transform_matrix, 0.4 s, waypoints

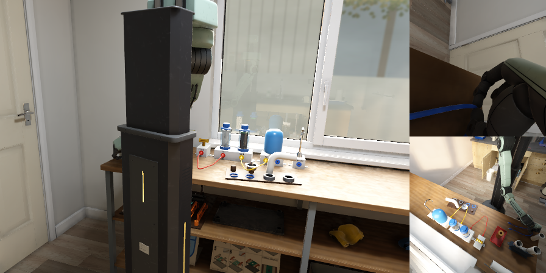R 250 638 31, 19 47 -86, -93 36 0, 0, tips 24 46 129, 29 64 130, 8 54 75, -14 52 67. Base. Camera -767 -609 542, 82 53 -23, 55 -84 4
matrix: -0.311 -0.932 0.186 0.250 -0.806 0.362 0.468 0.638 -0.503 -0.004 -0.864 0.031; gripper: 0.000; thumb: 0.024 0.046 0.129; index: 0.029 0.064 0.130; middle: 0.008 0.054 0.075; ring: -0.014 0.052 0.067
base: 0.000 0.000 0.000

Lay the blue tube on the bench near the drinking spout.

matrix: -0.384 -0.893 0.235 0.254 -0.763 0.450 0.464 0.630 -0.520 -0.001 -0.854 0.064; thumb: 0.024 0.059 0.122; index: 0.027 0.052 0.123; middle: 0.008 0.053 0.076; ring: -0.014 0.051 0.067
